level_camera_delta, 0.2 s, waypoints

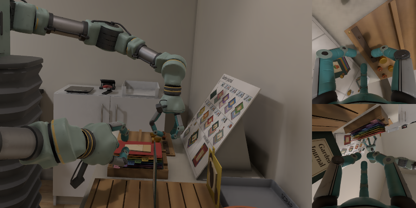R -69 247 780, 42 26 87, -55 -69 47, 16, tips 0 -16 146, 14 8 146, -13 8 146. L 65 321 1134, 0 100 0, -100 0 -3, 39, tips 0 27 133, 24 -14 132, -24 -14 132. Base. Camera 1168, 1 18 98, 100 -6 0

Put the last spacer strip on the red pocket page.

R509493482490484487501t500499500i500500500m500500500 L500500500500500500501t500500500i500500500m500500500 B500500500
